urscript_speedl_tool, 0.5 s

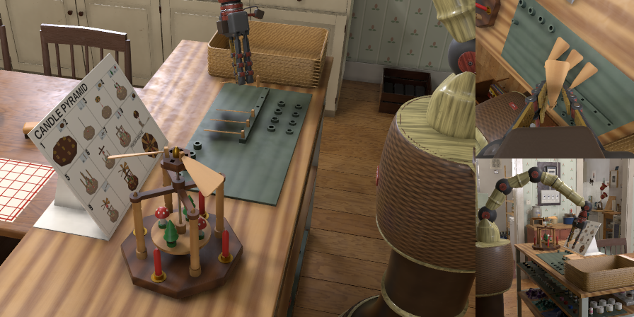R 25 741 1484, 16 92 -35, -41 39 82, 31. Base. Camera 907, 1 57 82, 100 -2 0

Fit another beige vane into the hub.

speedl(in_tool([0.105, -0.166, 0.001, 0.01, -0.40, -0.90]), a=5)
rq_move(254)
set_base([0.000, 0.000, 0.000])
